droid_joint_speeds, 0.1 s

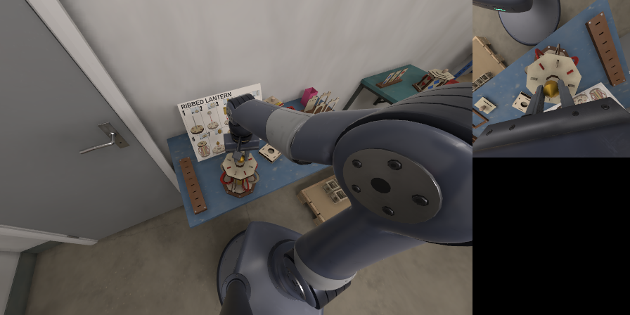R joints -47 19 96 0 66 -161, 320 277 222, 0 -1 -100, -47 88 -1, 29. Torso joints 503. Base. Camera 7 179 716, 52 19 -83, 35 -94 0

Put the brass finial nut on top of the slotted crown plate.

[0.01, 0.06, -0.05, 0.00, -0.02, -0.01, 1.00, 0.000, 0.000, 0.000, 0.00]
